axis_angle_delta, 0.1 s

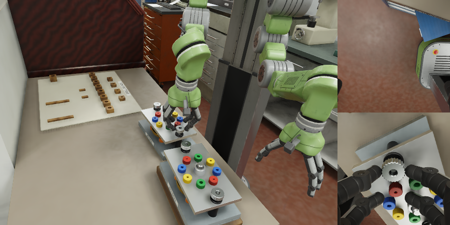R 480 165 101, -12 -16 -98, 81 -59 0, 26, tips 19 -21 146, 18 21 147, -18 21 146, -18 -20 147. L 357 468 72, 0 0 -100, 0 -100 0, 126, tips 18 74 147, 18 -74 147, -18 -74 147, -18 74 147. Base. Camera 914 590 520, -57 -63 -53, -77 64 7

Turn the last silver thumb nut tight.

right position: -0.4 0.5 0.0; rotation: 0.01 -0.02 -1.00 22.5; gripper: 1.0; thumb: 0.0 0.3 -0.1; index: 0.0 -0.5 -0.2; middle: 0.0 -0.4 -0.1; ring: 0.0 0.5 -0.2
left position: 0.0 0.0 0.0; rotation: -0.58 -0.71 0.39 0.1
base: 0.0 0.0 0.0
